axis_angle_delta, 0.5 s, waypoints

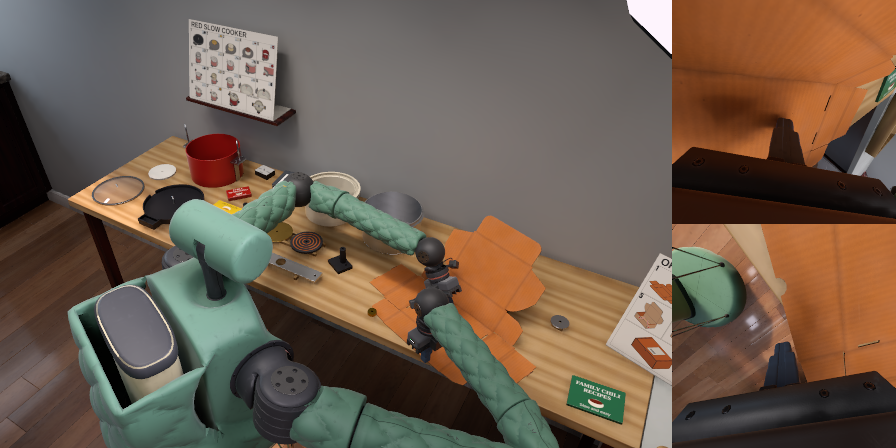R 544 -189 36, 0 0 -100, 100 -1 0, 0. L 725 -114 21, -1 -57 -82, -1 -82 57, 0. Base. Camera -215 -872 1289, 45 65 -62, 81 -58 -2

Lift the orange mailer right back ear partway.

right position: 0.0 0.0 0.0; rotation: -0.55 0.83 0.06 0.1
left position: -0.3 0.5 -1.1; rotation: 0.03 0.04 1.00 2.6
base: 0.0 0.0 0.0
